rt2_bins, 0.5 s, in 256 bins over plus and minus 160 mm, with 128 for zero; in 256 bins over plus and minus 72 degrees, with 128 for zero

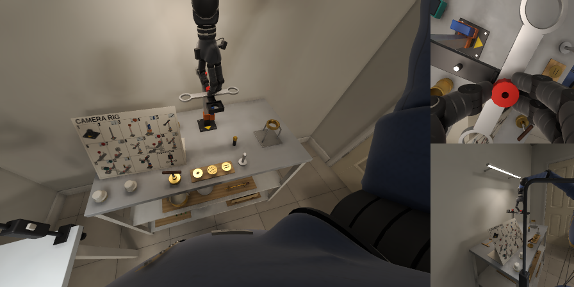R 681 -118 332, -1 -1 -100, -92 -39 2, 19, tips 0 -21 176, 15 20 177, -15 22 178. Base. Camera 130 -20 660, 61 -13 -78, -22 -98 0

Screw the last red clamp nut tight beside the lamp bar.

0 127 126 128 127 126 34 248 128 128 128 128 128 128 128 128 128 128 128 128
